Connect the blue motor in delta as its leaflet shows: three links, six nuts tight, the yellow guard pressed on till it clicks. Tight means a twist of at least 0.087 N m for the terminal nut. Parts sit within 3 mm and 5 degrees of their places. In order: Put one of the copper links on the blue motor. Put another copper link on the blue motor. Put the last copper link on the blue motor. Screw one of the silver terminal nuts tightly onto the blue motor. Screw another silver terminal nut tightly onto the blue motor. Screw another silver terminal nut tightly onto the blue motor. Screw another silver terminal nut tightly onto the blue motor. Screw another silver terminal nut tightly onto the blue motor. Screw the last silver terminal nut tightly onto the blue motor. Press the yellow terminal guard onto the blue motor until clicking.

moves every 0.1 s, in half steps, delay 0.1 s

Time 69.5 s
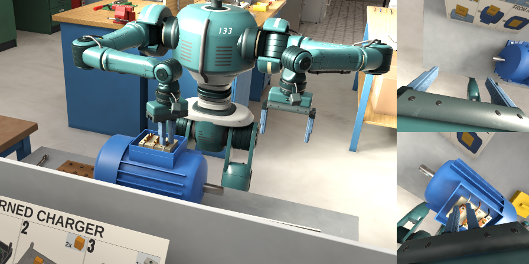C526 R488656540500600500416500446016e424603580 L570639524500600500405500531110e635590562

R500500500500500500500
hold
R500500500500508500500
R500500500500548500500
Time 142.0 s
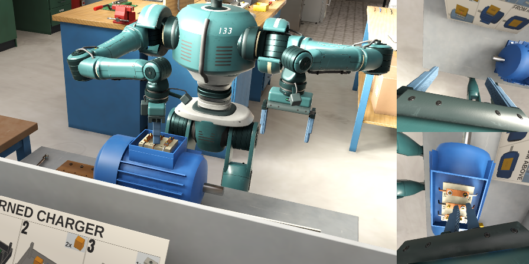C526 R480656543500600500516500401016e419614585 L570639524500600500405500531110e635591562

R500500500500384500500
R500500500500384500500
R500500500500384500500
R500500500500384500500
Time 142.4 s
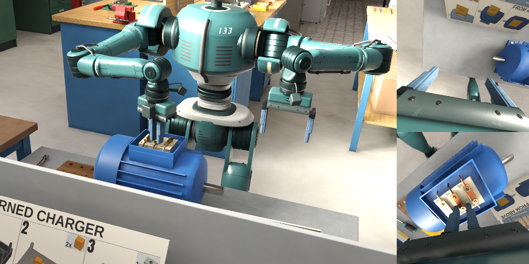C526 R480656543500600500585500447016e419612585 L570639524500600500405500531110e635591562

R500500500500384500500
R500500500500384500500
R500500500500384500500
R500500500500384500500
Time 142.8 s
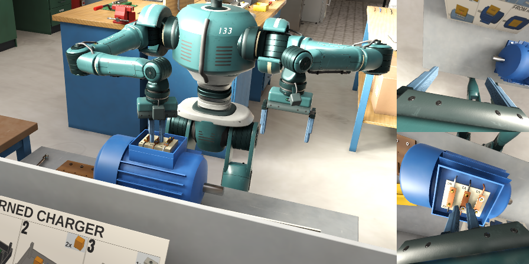C526 R480656543500600501595500531016e419610584 L570639524500600500405500531110e635591562

R500500500500382500500
R500500500500382500500
R500498500500384500500
R500498500500384500500
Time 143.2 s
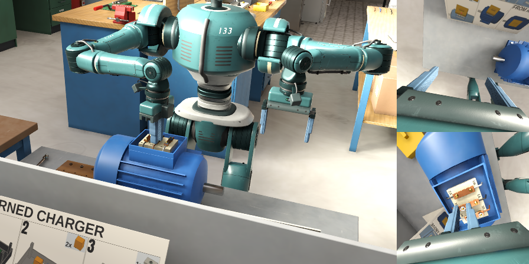C526 R480656543500600500537500593016e418608584 L570639524500600500405500531110e635591562

R500500500500384500500
R500502500500384500500
R500500500500384500500
R500500500500384500500
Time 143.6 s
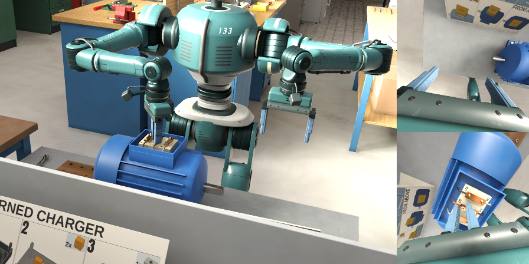C526 R480656543500600500444500583016e418606584 L570639524500600500405500531110e635591562

R500500500500382500500
R500500500500382500500
R500500500500384500500
R500500500500384500500
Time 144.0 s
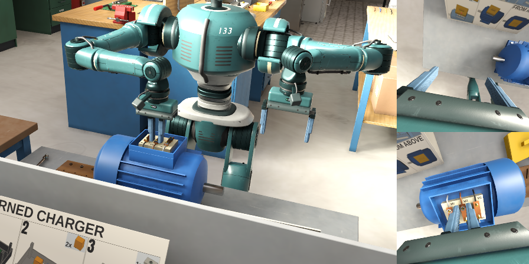C526 R480656543500600500402500520016e418605585 L570639524500600500405500531110e635591562

R500500498500392502500
R500500498500432502500
R500500500500476500500
hold
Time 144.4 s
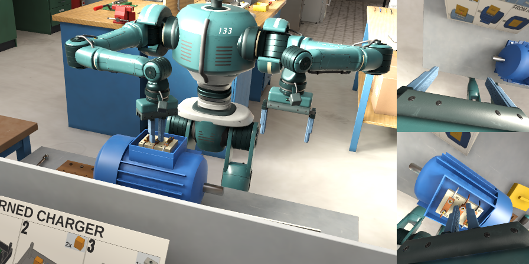C526 R480656543500600500413500451016e418604584 L570639524500600500405500531110e635591562

R500500500500500500500
hold
R500500500500500500484
hold
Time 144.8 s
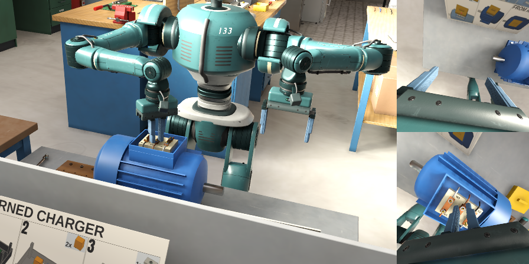C526 R480656543500600500414500449016e418604584 L570639524500600500405500531110e635591562

hold
hold
R500500500500508500500
R500500500500548500500
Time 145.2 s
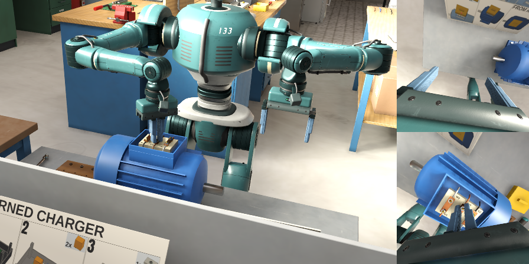C526 R480656543500600500414500450009e418604584 L570639524500600500405500531110e635591562

R500500500500592500500
R500500500500612500500
R500500500500616500500
R500500500500618500500
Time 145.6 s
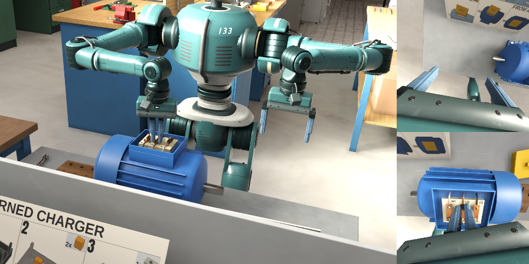C526 R480656543500600500401500514009e418605584 L570639524500600500405500531110e635591562

R500500500500616500500
R500500500500616500500
R502500500500616500500
R502500500500616500500
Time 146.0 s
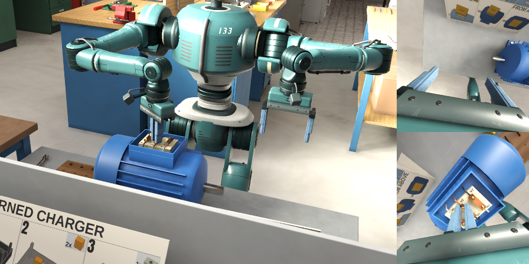C526 R480656543499600500447499585009e418606584 L570639524500600500405500531110e635591562

R502500500500616500500
R502500500498616500500
R502500500498618500500
R502500500500616500500
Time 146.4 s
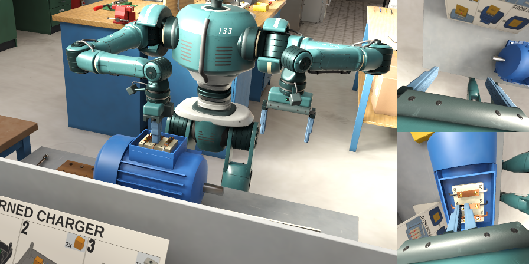C526 R480656543499600501542500591009e419608584 L570639524500600500405500531110e635590562

R502500500500616500500
R502500500498616500500
R500500500498616500500
R500500500500616500500
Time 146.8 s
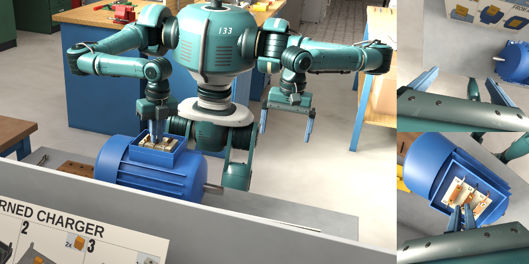C526 R480656543499600501593500537009e419610584 L570639524500600500405500531110e635590562

R500500500500616500500
R500500500500618500500
R500500500500618500500
R500500500500616500500
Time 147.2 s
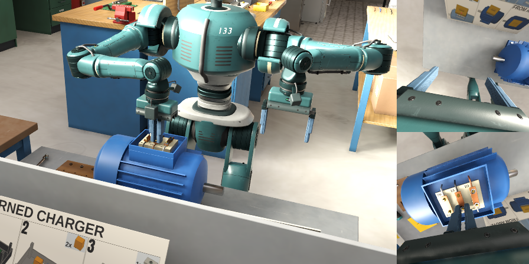C526 R480656543500600501588500452009e419612585 L570639524500600500405500531110e635591562

R500500500500616500500
R500500500500618500500e502506500
R500500500500610502500
R500500500500570502500
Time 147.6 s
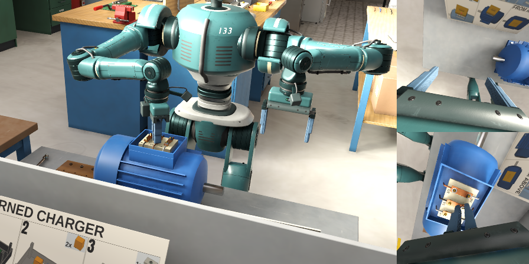C526 R480656543501600500522500402010e419614585 L570639524500600500405500531110e635590562

R500500500500526500500
hold
hold
R500500500500502500510
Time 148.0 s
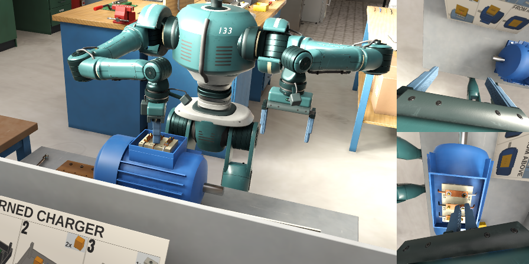C526 R480656543500600500501500400010e420615585 L570639524500600500405500531110e635590562

R500500500500502500506
R500500500500500500500
hold
R500494500
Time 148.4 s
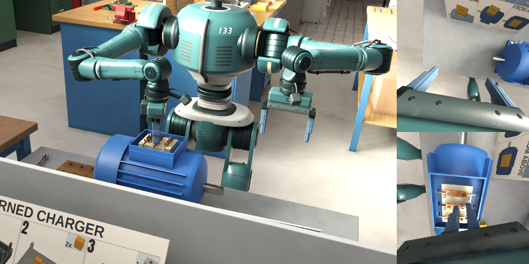C526 R480656543500600500501500400016e420615585 L570639524500600500405500531110e635590562

R500482502e496482498
R487474513500484500500e483472506
R465470529500456500500e459462526
R443474548500430500503e439460548
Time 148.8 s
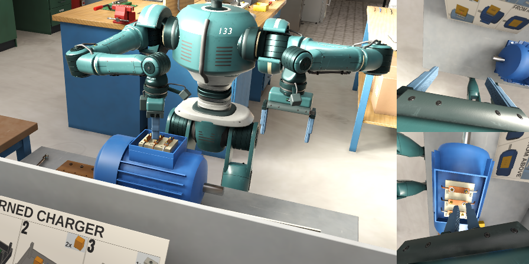C526 R478652545500600500510500400016e418611585 L570639524500600500405500531110e635591562

R425484561500412500500e429470567
R419490566502404500500e430486579
R419490570502400500500
R419490570502400500500
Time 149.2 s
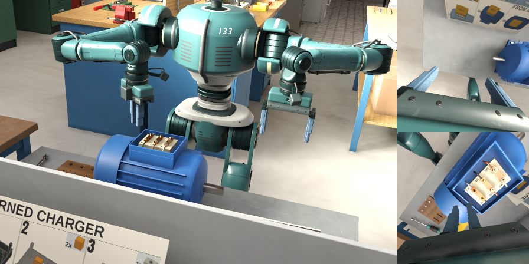C526 R462649558500600500569500428019e404605599 L570639524500600500405500531110e635591562

R419492570500400500500
R419490568500400500500
R419490568502400500500
R419494568502398502503
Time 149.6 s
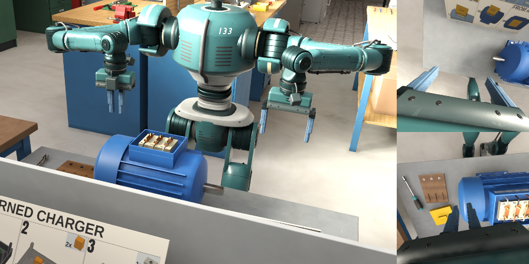C526 R445646573500600500600500494019e392604621 L570639524500600500405500531110e635591562

R421500566500398500500
R423508561500398500500
R428518555502398502500
R433532549502398502500
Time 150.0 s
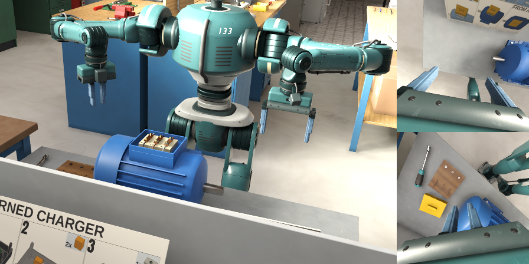C526 R428647587500600500577500564022e388602647 L570639524500600500405500531110e635591562

R437546544500398500500
R442560536500398500500
R447574531500398500500
R453586523500400500500
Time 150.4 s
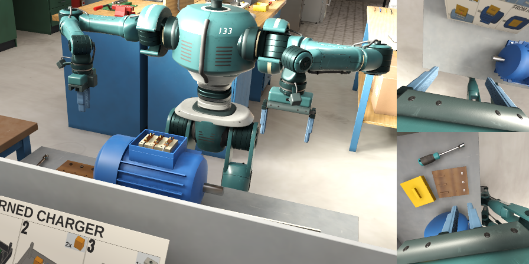C526 R414658595500600500512500599022e390599665 L570639524500600500405500531110e635591562

R460594518500404502500
R464598514500406502500
R467600511500408500500
R467600511500410500500
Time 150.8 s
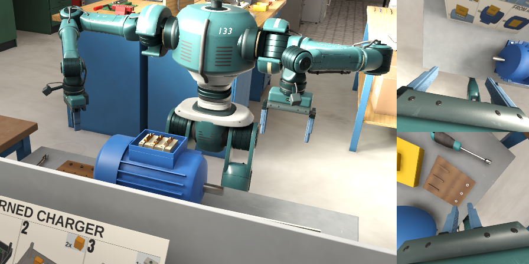C526 R405682599500600500437500577022e391599668 L570639524500600500405500531110e635591562

R467600511500410502500
R473594509500424502500
R483584506500452500500
R492566503500476500500
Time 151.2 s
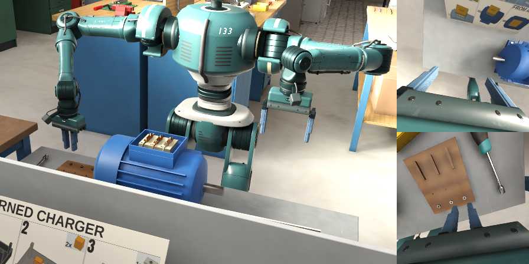C526 R399700601500600500407500537022e390603664 L570639524500600500405500531110e635591562

R496546502500490500500e496514479
R498526502e497504486
hold
hold
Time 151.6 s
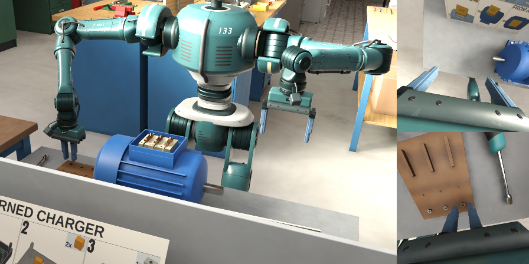C526 R399709602501600500405500530022e389607659 L570639524500600500405500531110e635590562

hold
hold
R502506500
R502512500
R500516500
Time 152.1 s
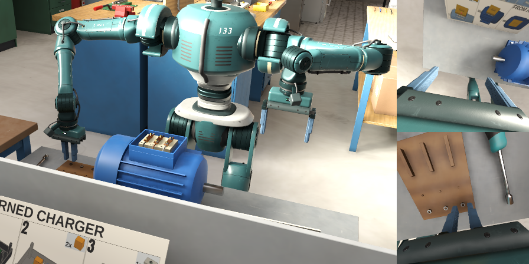C526 R399710602500600500405500530022e389607659 L570639524500600500405500531110e635591562

R500518500500502500500
R500518498
R500514498
R500508500
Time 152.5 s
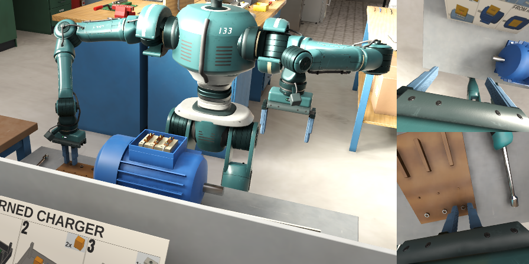C526 R399714601501600500405500531022e389609657 L570639524500600500405500531110e635590562

hold
hold
R500500500500500500478
hold
hold
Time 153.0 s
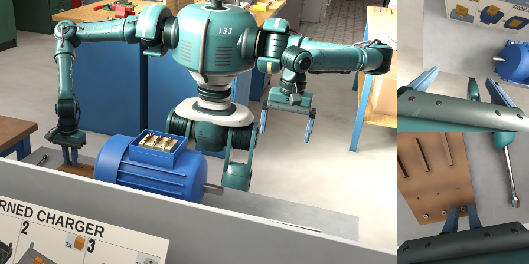C526 R399714601500600500405500531017e389609657 L570639524500600500405500531110e635590562

hold
hold
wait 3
R500488500
R502472500
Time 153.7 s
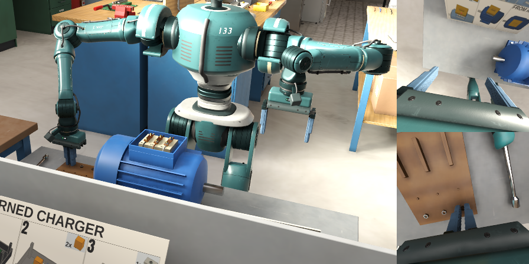C526 R399714602500600500405500531009e389609657 L570639524500600500405500531110e635591562

R504450500500498500500
R508432497
R517416494500494500500
R525406490500490500500
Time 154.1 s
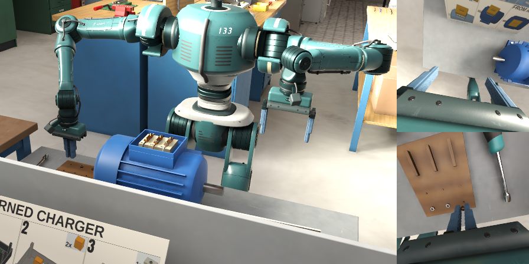C526 R400704601500600500405500530009e390605661 L570639524500600500405500531110e635590562

R529400491500488500500
R531400489500488500500
R531400489500488498500
R533400489502488498500
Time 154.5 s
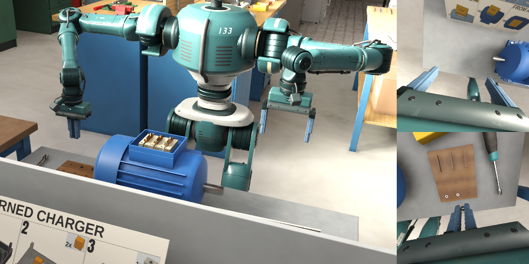C526 R406683599500600499403500522009e391599668 L570639524500600500405500531110e635590562

R536402486502488500500
R540404482500488500500
R549412475500486498500
R558420468500486498500
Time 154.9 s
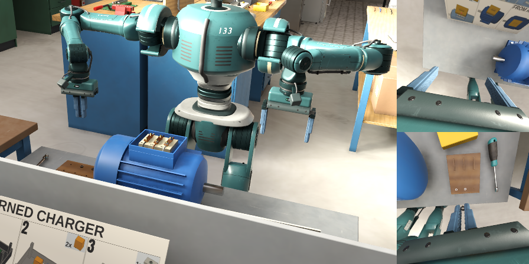C526 R413661596500600500401500513009e391598668 L570639524500600500405500531110e635590562

R569434457500484500500
R579450450502484500500e485512394 Le498500500
R586468444502484500500
R586482440500484500500
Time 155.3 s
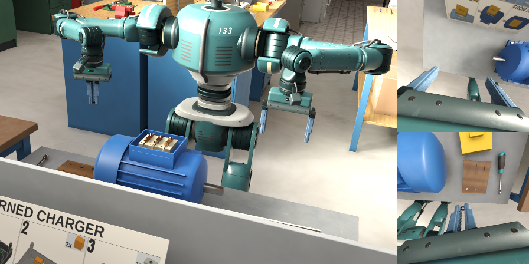C526 R428647588500600500400500502009e388601651 L570639524500600500405500531110e635590561

R588496441500484498500
R589502439500486498500
R587506438500486498500
R587506438498486500500
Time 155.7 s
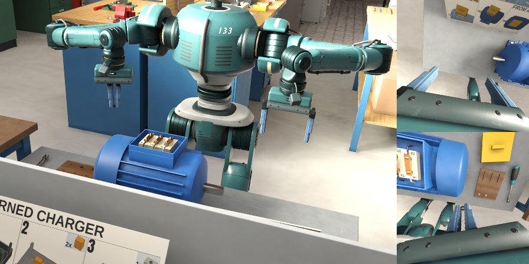C526 R447645575500600501400500490009e391604624 L570639524500600500405500531110e635590561

R586506440498486500500e551500397
R588506441498484500500
R587504438498484498500
R584506440498486498500
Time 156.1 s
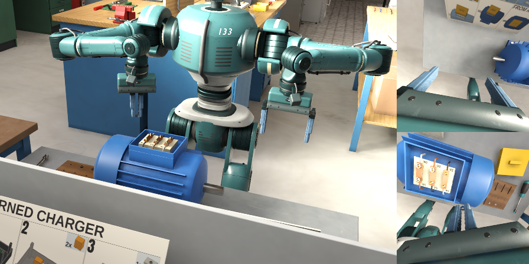C526 R466646563500600501402500479009e402605600 L570639524500600500405500531110e635591561

R574514449500488500500
R558522460500490500500
R532526477
R509526493
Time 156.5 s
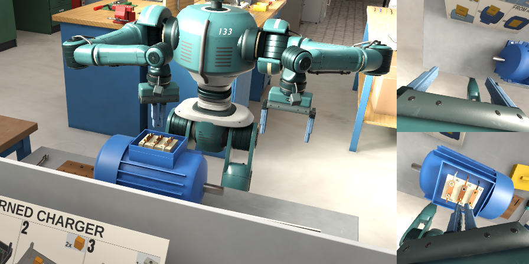C526 R482649551500600501405500470009e416606586 L570639524500600500405500531110e635591561

R498516500
hold
hold
hold
hold
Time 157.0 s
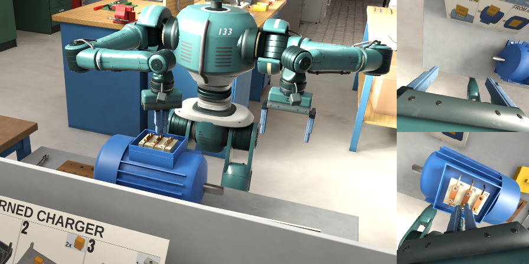C526 R483653551500600501405500470009e417608585 L570639524500600500405500531110e635591561

R498506500
R498512498
R498512498
R500508500
R500506500
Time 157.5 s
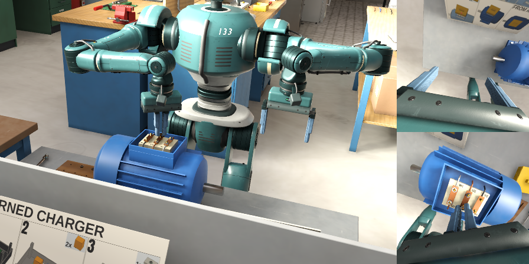C526 R483654550500600501405500470009e417609585 L570639524500600500405500531110e635591562

R500506500500508500500
R500504500500548500500
R498502500498594500500
R498502500500614500500
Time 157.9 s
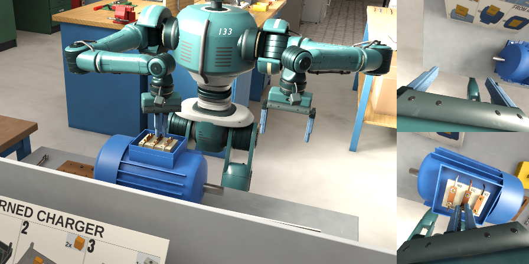C526 R483655550500600500400500494009e417610586 L570639524500600500405500531110e635591562

R498502500500618500500
R498502500500620500500
R498502500500620500500
R498504500500620502500
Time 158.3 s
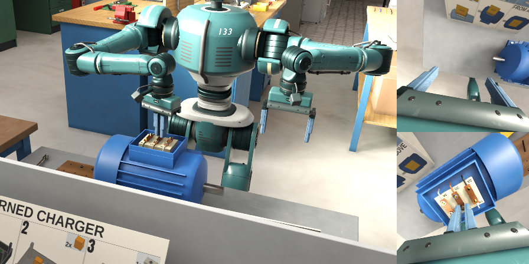C526 R483655550500600500432500574009e417611586 L570639524500600500405500531110e635591562

R498504500500620502500
R498502500500618500500e500492500
R498504500500620500500
R498504500500620500500
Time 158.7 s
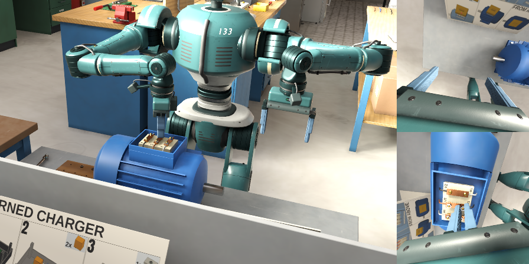C526 R483655551500600500504500600009e417611586 L570639524500600500405500531110e635591562

R498504502500620500500e502506500
R500504502500618500500
R500504502500618500500
R500504502500620502500
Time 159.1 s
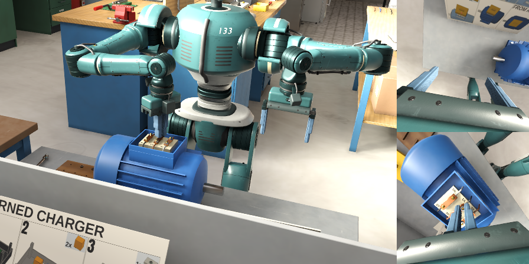C526 R483655551500600501580500560009e417612586 L570639524500600500405500531110e635591562

R500504502500620502500e498484498
R500504500500620500500
R500504500500618500500
R500504500502618500500
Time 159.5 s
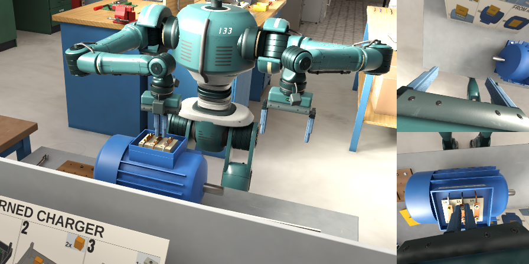C526 R483655551500600500593500464009e417611586 L570639524500600500405500531110e635591562

R500504500500620500500
R500504500500620500500
R500504500500610500500
R500504500500570500500e500502500
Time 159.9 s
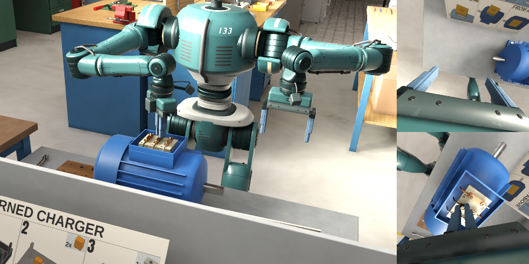C526 R483655551500600500541500409009e418613586 L570639524500600500405500531110e635591562

hold
hold
hold
R500504500500500500510
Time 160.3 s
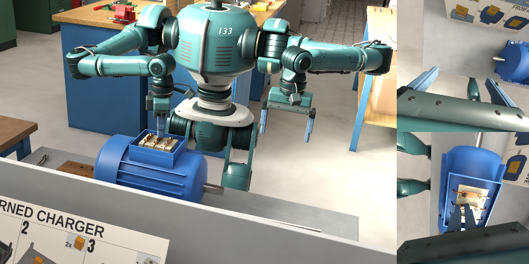C526 R483655551500600500511500401009e418613586 L570639524500600500405500531110e635591562

R500504500500500500507
hold
hold
R500498500500472500500
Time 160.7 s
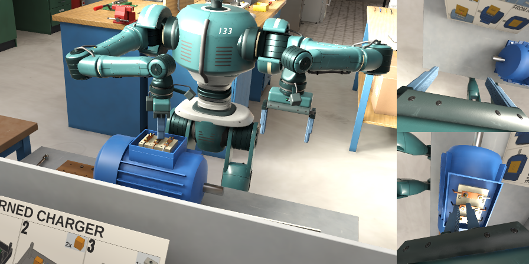C526 R483656551500600500510500401016e418614586 L570639524500600500405500531110e635591562

R500498500500426500500
R498498500500396500500
R498500500500386500500
R500500500500384500500
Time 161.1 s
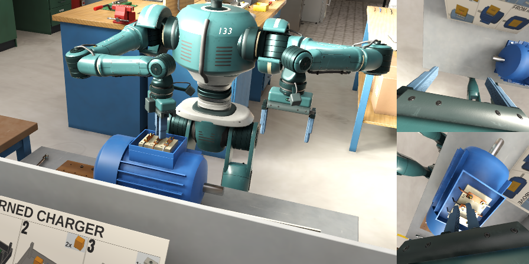C526 R483656551500600500562500422016e417612586 L570639524500600500405500531110e635591562

R500500500500384500500
R500500500500384500500
R500500500500384500500
R500498500500382500500
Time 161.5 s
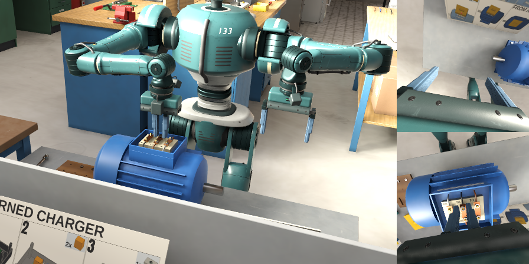C526 R483656551500600500599500487016e417610586 L570639524500600500405500531110e635591562

R500498500500382500500
R500500500500384500500
R500502500500384500500
R500500500500384500500
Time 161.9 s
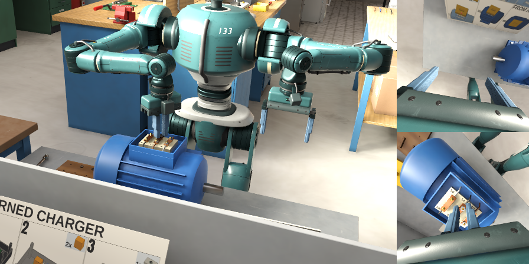C526 R483656551500600500574500568016e417609586 L570639524500600500405500531110e635591562

R500500500500384500500
R500500500500384500500
R500500500500384500500
R500500500500384500500
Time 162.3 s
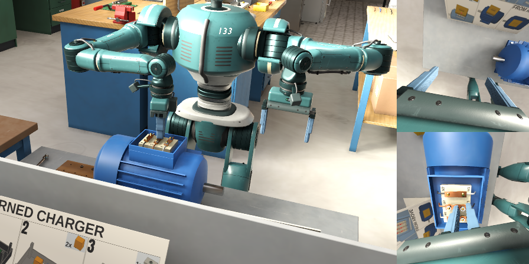C526 R483656551500600500496500600016e417607586 L570639524500600500405500531110e635591562

R500500500500382500500
R500500500500382500500
R500500500500384500500
R500500498500384500500
